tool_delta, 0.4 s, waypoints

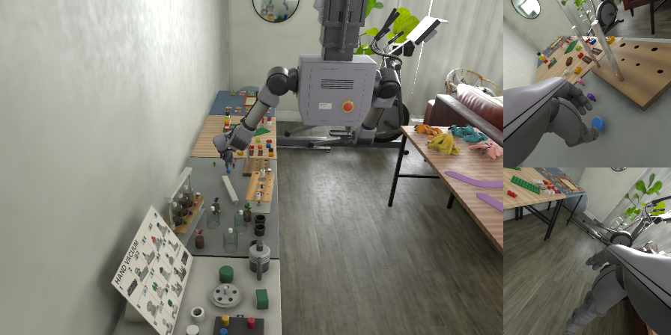R 619 889 2127, 0 100 0, 5 0 100, 96, tips 15 -12 123, 26 105 124, 5 106 125, -16 106 122, -40 102 103. L -127 1033 2010, 0 100 0, -22 0 -98, 33, tips 15 -23 124, 23 -71 126, 5 -71 125, -11 -40 66, -27 -37 59. Base. Camera 1092, 1 46 89, 100 -1 0

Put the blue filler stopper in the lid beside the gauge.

R500500500 L501500522500500500501t500501500i500500500m500500500r500500500l500500500
